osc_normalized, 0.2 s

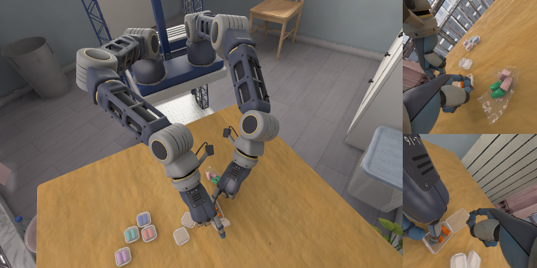R 917 -220 47, 5 0 -100, 100 2 5, 0, tips 27 66 79, 24 92 102, 5 34 54, -8 32 49. L 869 -132 12, 1 -3 -100, -41 91 -4, 0, tips 27 -66 79, 24 -93 102, 4 -33 54, -9 -32 50. Camera 1100 -288 583, -61 26 -75, 46 89 -7

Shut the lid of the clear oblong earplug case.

[-0.028, 0.002, -0.037, 0.000, 0.000, 0.000, 1.00, 0.000, 0.000, 0.000, 0.000, 0.000, 0.000, 0.000, 0.000, 0.000, 0.000, 0.000, 0.000, -0.001, 0.000, -0.047, 0.000, 0.000, 0.000, 1.00, 0.000, 0.000, 0.000, 0.000, 0.000, 0.000, 0.000, 0.000, 0.000, 0.000, 0.000, 0.000]
